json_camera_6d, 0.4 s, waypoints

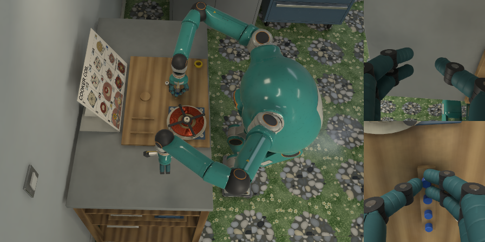R -19 -143 1829, -3 52 85, -100 -2 -2, 1, tips 0 -11 145, 12 7 147, -12 8 147. L -71 184 1525, -4 51 86, -4 -86 51, 26, tips 0 22 145, 12 -21 146, -12 -21 146. Base. Camera 1552, 4 -51 -86
{"right": {"position": [-0.019, -0.143, 1.829], "rotation": [-0.006, 0.854, -0.520, -0.999, -0.022, -0.025], "gripper": 0.001, "thumb": [0.000, -0.011, 0.145], "index": [0.012, 0.007, 0.147], "middle": [-0.012, 0.008, 0.147]}, "left": {"position": [-0.071, 0.184, 1.525], "rotation": [-0.999, 0.016, -0.052, -0.040, -0.861, 0.506], "gripper": 0.026, "thumb": [0.000, 0.022, 0.145], "index": [0.012, -0.021, 0.146], "middle": [-0.012, -0.021, 0.146]}, "base": [0.000, 0.000, 0.000]}

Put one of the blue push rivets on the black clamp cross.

{"right": {"position": [-0.028, -0.133, 1.788], "rotation": [-0.007, 0.853, -0.522, -0.999, -0.023, -0.025], "gripper": 0.000, "thumb": [0.000, -0.004, 0.143], "index": [0.012, 0.002, 0.145], "middle": [-0.012, 0.003, 0.145]}, "left": {"position": [-0.071, 0.185, 1.524], "rotation": [-0.999, 0.016, -0.051, -0.040, -0.861, 0.506], "gripper": 0.025, "thumb": [0.000, 0.022, 0.145], "index": [0.012, -0.021, 0.146], "middle": [-0.012, -0.021, 0.146]}, "base": [0.000, 0.000, 0.000]}
